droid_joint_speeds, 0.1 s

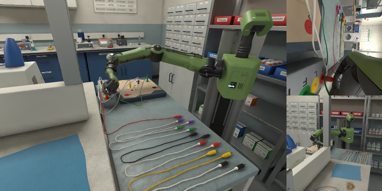R joints -27 107 46 65 30, 500 -654 75, 73 -28 -63, 34 94 -2, 0, tips 16 41 105, 18 58 109, 7 45 63, -11 43 56. Torso joints 467. Base. Camera 1058 -207 411, -83 -34 -45, -38 93 1

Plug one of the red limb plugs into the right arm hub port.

[0.04, 0.03, -0.02, 0.04, 0.03, 1.00, -0.010, -0.085, 0.036, -0.015, 0.070, 0.030, 0.000, -0.005, 0.041, 0.005, -0.001, 0.021, 0.000, 0.000, 0.000, 0.00]
